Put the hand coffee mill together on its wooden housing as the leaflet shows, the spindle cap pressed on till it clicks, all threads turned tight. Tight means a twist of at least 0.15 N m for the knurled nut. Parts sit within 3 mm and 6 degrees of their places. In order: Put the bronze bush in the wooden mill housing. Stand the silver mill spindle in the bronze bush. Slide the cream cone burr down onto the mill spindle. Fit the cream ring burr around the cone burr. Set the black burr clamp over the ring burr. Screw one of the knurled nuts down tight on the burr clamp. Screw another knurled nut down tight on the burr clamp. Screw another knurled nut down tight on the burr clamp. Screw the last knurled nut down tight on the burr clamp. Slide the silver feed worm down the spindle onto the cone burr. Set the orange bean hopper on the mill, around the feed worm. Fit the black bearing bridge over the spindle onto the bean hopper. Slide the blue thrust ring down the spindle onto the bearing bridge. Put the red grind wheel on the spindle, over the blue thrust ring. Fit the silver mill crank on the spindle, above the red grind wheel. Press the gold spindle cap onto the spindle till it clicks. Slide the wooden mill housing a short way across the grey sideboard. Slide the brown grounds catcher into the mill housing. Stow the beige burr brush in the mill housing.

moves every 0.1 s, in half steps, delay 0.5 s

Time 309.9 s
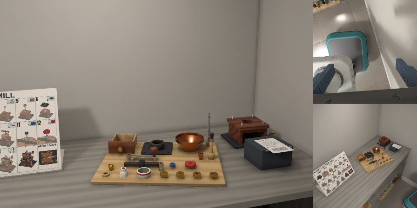C515 R649559384500600500600500500110e582488320

hold
R500496500
R500488500e500488500
R500476500e500474500
R500464500e500462500
R500454500e500458500
R500446500e499456498
R500448500e499456498
R500454500e500456500
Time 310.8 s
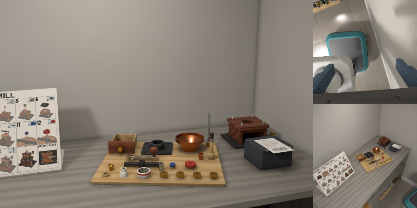C515 R649556384500600500600500500110e582485320

R500458500e500456500
R500458500e500456500
R500458500e500456500
R500454500e500456500
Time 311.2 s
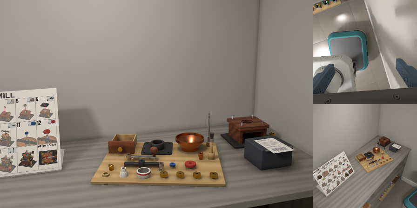C515 R649546384499600500600501500110e582478320

R500454500e500456500
R500456500e500456500
R500458500e500456500
R500456500e500456500
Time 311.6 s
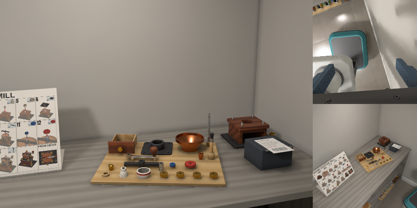C515 R648537383499600500600501500110e582469320

R500456500e500456500
R500458500e500456500
R500464500e501456502
R500474500e501462502
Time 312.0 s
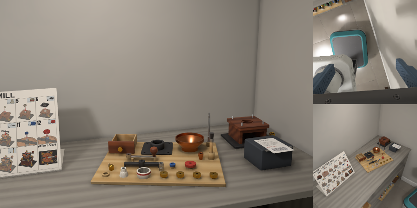C515 R648528383499600500600501500110e582460320

hold
R500498500
hold
hold
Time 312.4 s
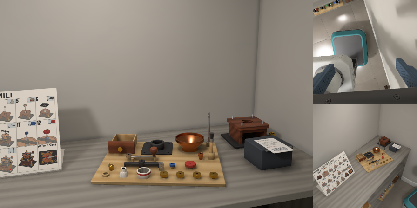C515 R648519383500600500600500500110e582450320

hold
R500480500
R495464504
R478458514
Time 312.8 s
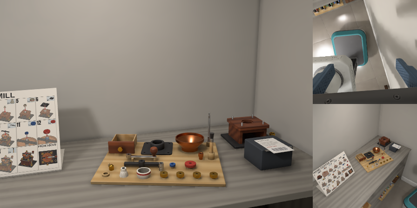C515 R649516384499600500600501500110e582445320

R457468527497500500500
R437488539496500501500
R422510550494500502500
R418526553493500500500
R418536553
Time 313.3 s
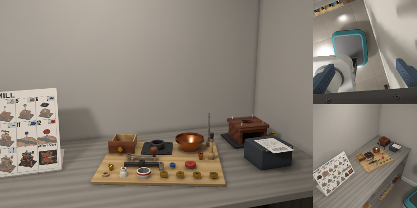C515 R648513384500600500600500500110e582446320

R418538553496500501500
R416538552494500502500
R418540553
R418542553497498502500
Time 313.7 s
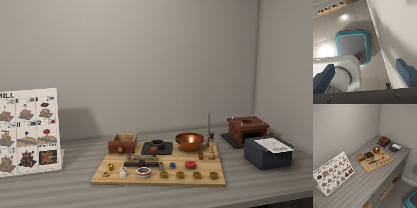C515 R636510392500600497600500500110e584446317

R416542552496498501500
R419544552494500502500
R428552548
R440558540497500502500
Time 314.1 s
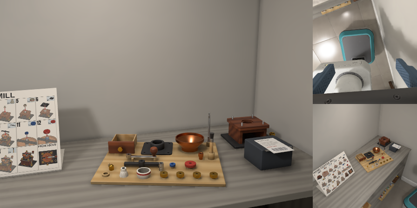C515 R619517403501600492600499500110e590445320

R461552524
R480540513
R495520504
R500506500
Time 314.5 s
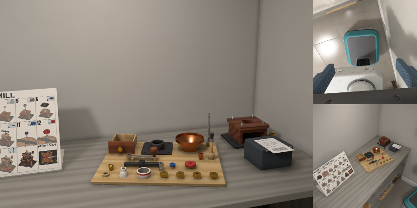C515 R600527415501599487600499500110e593444334

hold
hold
hold
B504500503
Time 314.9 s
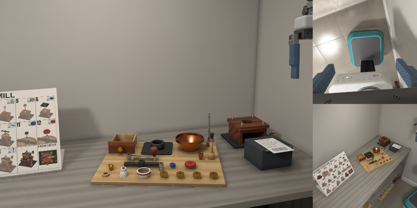C515 R593537420500599486600500501110e593445341

B512500507
B520500513
B528501521
R498500501 B535501528
R498500501 B542501533
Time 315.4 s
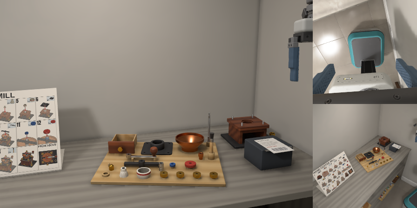C515 R593537420500599486600500501110e593445341

B547502537
B549502540
B551503543
B551504542
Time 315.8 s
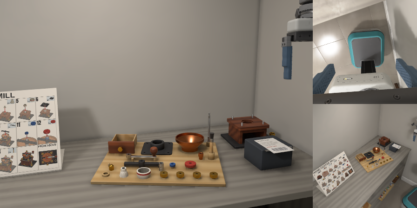C515 R591537427500599486600500502110e592445349

B549504540
B546504535
B542505530
B535505522
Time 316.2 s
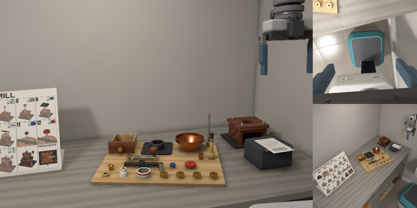C515 R582537446501599486600500509110e589445368

B528506515
B520507504
R500500500 B511507494
hold
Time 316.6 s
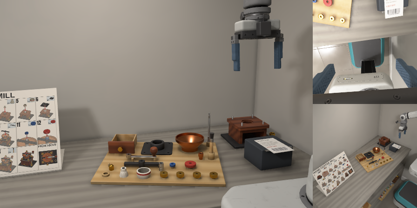C515 R568537467503599487598500521110e583445392

hold
hold
hold
hold
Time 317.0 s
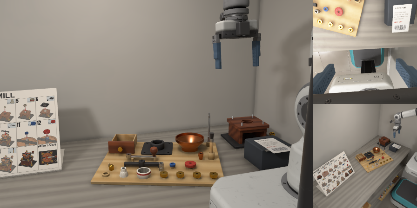C515 R560538477504599487596500526110e580445401

hold
hold
hold
R500480500 B500500500
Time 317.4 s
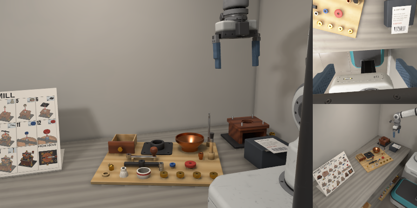C515 R560537477503599487597500526110e580445401

R493460498
R472442493503504500500
R448434486504506502500
R423438480504508502500
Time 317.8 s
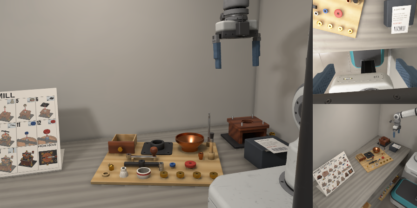C515 R560537477503599487597500526110e580445401

R411450477506510501500
R403462477507510502500
R399470475507512502500
R399472475507512502500
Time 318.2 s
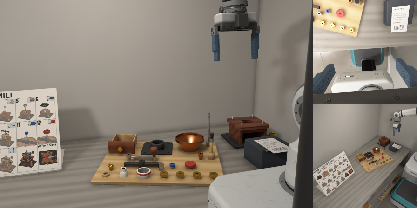C515 R558530476503599488597500524110e581445398

R398474476507512502500
R398474476507512502500
R398478476507512502500
R401490477507510502500
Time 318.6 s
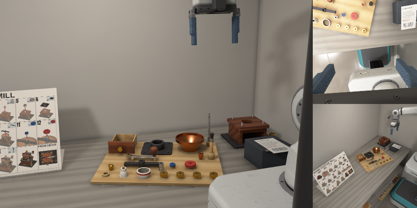C515 R538518472501600493599500517110e581444395

R410502479504510502500
R438518486504506502500
R468526494
R490518497501502502500
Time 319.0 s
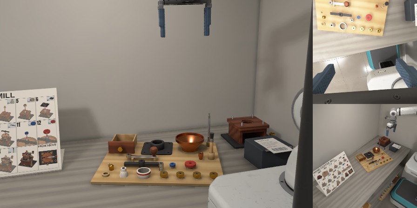C515 R516512466501600498600499508110e576445399

hold
R500502500
hold
R500498500
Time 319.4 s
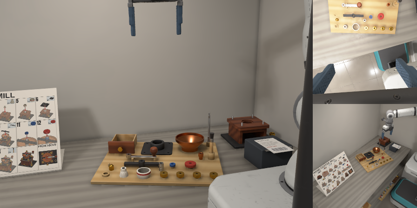C515 R500514463500600502600499503110e570446402

R500484500
R502474503500498500500
R510486510497492500500
R520512520497484500460
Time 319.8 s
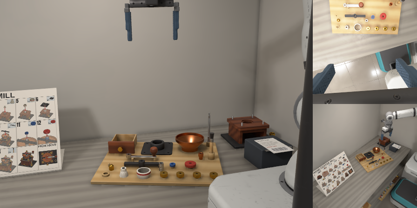C515 R499515463500600502600500502110e570446402

R529546533497478500460
R536572538497472500460
R538588541496470498460
R539592543496468498460
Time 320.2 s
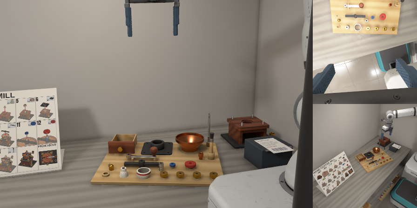C515 R500512463500600502600500503110e570446402

R542594543496468498460
R543592545496468498460
R543592545496468498460
R541594545498468497467
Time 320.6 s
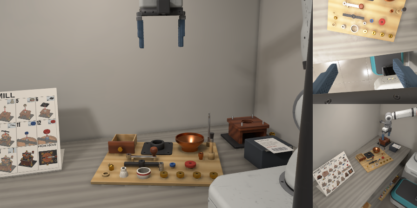C515 R507526471500600499597500523090e569446406

R542594543498468497500
R542592543498468497500
R542592543498468497500
R542592543498468497500
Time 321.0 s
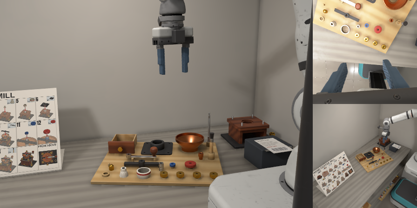C515 R515543479502600495590501543059e566448412

R541594545499470496500
R539594543499470496500
R537596540499472496500
R535598537498474497500
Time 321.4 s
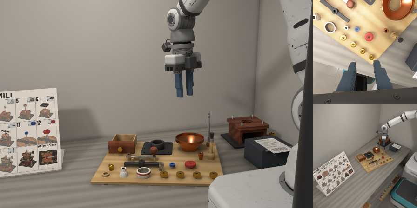C515 R524563488505600493578501563030e562452424

R528598531498478497500
R523594525500484497500
R514574515502490499500
R506548505502494499500
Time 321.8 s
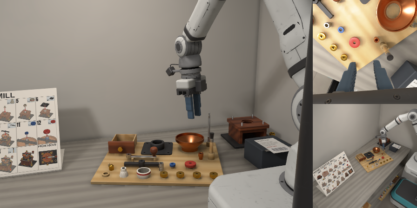C515 R533583497509599493561500579030e558460439

R503522500
hold
R500500500
R500500500
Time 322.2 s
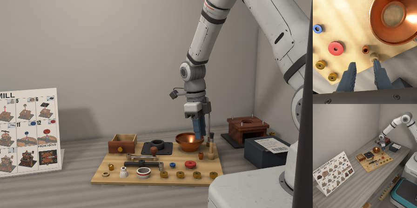C515 R539605504512599493548501587030e554473455

R500502500
R500512500
R499526498
R497536500
R499538498
